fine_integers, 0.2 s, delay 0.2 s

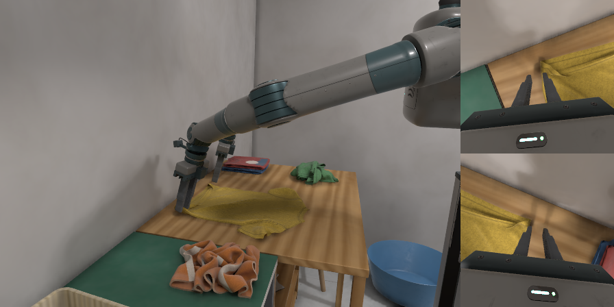R 799 -192 797, 26 0 -97, 21 -98 6, 30. L 800 139 798, 26 0 -97, -20 -98 -5, 30. Base. Camera 334 1135 1254, 28 -93 -24, -96 -29 1
79923,-19185,79723,30687,3350,4036,2956,80014,13865,79767,-30705,3139,-4014,2976,0,0,0

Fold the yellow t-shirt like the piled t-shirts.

79501,-19231,80516,30713,3016,3994,2956,79868,13946,80499,-30781,2954,-4055,2975,0,7,0
